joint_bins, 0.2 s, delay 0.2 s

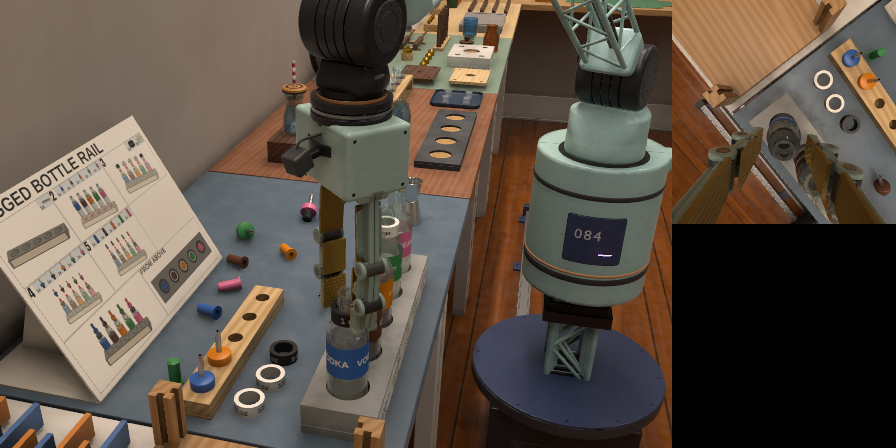R joints 21 50 59 0 70 -156, 950 -363 177, 0 -1 -100, -71 -71 0, 61. Torso joints 21. Base. Camera 1703 -175 665, -87 -23 -44, -26 97 0

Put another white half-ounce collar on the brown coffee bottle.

128 127 126 128 131 128 88 128 128 128 128
